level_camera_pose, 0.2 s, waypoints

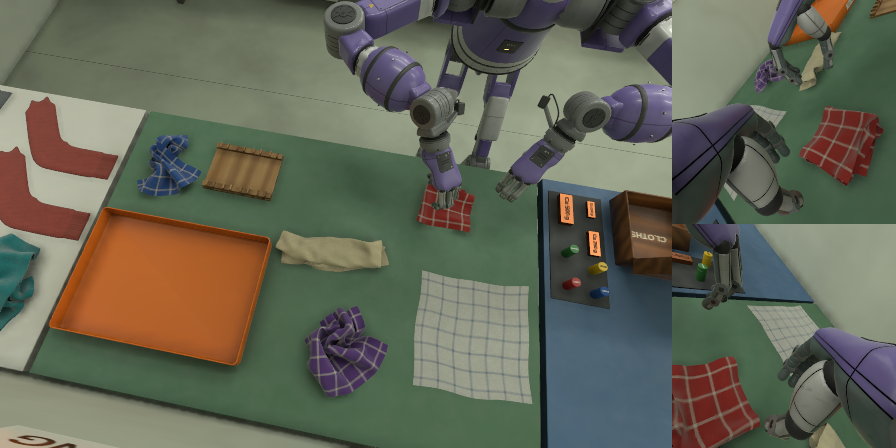R 267 822 427, 0 100 -1, 42 0 -91, 44, tips 15 17 124, 21 76 125, 4 76 125, -12 76 122. L 447 822 450, 0 100 -1, 72 0 69, 44, tips 15 -18 124, 21 -76 125, 4 -76 125, -13 -77 121. Base. Camera 971, 2 93 38, 100 -2 0
R567706357500600499542500409044t500500500i500500500m500500500r500500500 L612705362500600499572500569044t500500500i500500500m500500500r500500500 B500500500

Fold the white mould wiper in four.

R571705359500600500518500402044r500499500 L621704358500600500553500585044
